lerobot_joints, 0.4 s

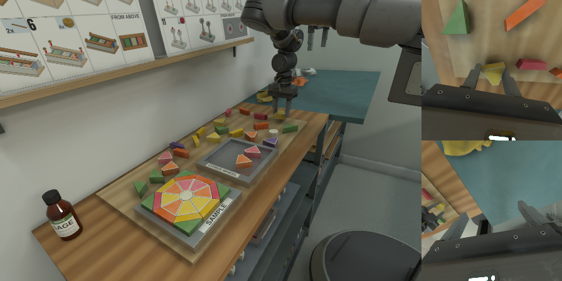R joints 127 27 -121 96 -75 31 154, 546 -253 274, 0 0 -100, 0 -100 0, 110. L joints 100 5 -118 95 -63 7 94, 506 62 51, 0 0 -100, 100 9 0, 46. Torso joints 730. Base. Camera -9 827 420, 71 -52 -47, -63 -77 -10
{"right_j1.pos": 127.1, "right_j2.pos": 27.2, "right_j3.pos": -121.1, "right_j4.pos": 95.6, "right_j5.pos": -74.6, "right_j6.pos": 31.2, "right_j7.pos": 153.7, "right_grip.pos": 100, "left_j1.pos": 99.9, "left_j2.pos": 5.2, "left_j3.pos": -117.7, "left_j4.pos": 94.9, "left_j5.pos": -62.5, "left_j6.pos": 7.4, "left_j7.pos": 94.1, "left_grip.pos": 42, "t1.pos": 729.9, "forward.pos": 0.0, "left.pos": 0.0, "turn_left.pos": 0.0}

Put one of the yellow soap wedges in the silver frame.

{"right_j1.pos": 127.1, "right_j2.pos": 27.0, "right_j3.pos": -121.1, "right_j4.pos": 95.5, "right_j5.pos": -74.6, "right_j6.pos": 31.2, "right_j7.pos": 153.8, "right_grip.pos": 100, "left_j1.pos": 105.1, "left_j2.pos": 11.4, "left_j3.pos": -118.8, "left_j4.pos": 102.3, "left_j5.pos": -61.7, "left_j6.pos": 9.1, "left_j7.pos": 87.8, "left_grip.pos": 39, "t1.pos": 730.0, "forward.pos": 0.0, "left.pos": 0.0, "turn_left.pos": 0.0}
